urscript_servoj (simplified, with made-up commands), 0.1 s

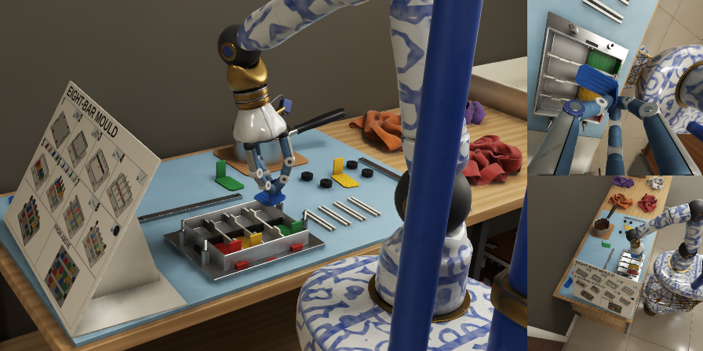R joints -18 8 2 119 -5 69 -149, 348 85 150, -21 -16 -96, -97 16 18, 0, tips 0 -11 146, 5 3 145, -4 2 146. Torso joints 445. Base. Camera -595 789 701, 74 -53 -41, -57 -82 4
servoj([-0.3218, 0.1312, 0.0357, 2.0728, -0.0924, 1.1957, -2.5984])
rq_move(255)
set_thumb([0.000, -0.011, 0.146])
set_index([0.005, 0.003, 0.145])
set_middle([-0.004, 0.002, 0.146])
set_torso([0.445])
set_base([0.000, 0.000, 0.0000])

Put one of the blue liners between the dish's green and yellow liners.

servoj([-0.3216, 0.1458, 0.0530, 2.1244, -0.0814, 1.1551, -2.6803])
rq_move(195)
set_thumb([0.000, 0.014, 0.129])
set_index([-0.025, -0.015, 0.117])
set_middle([0.027, -0.015, 0.115])
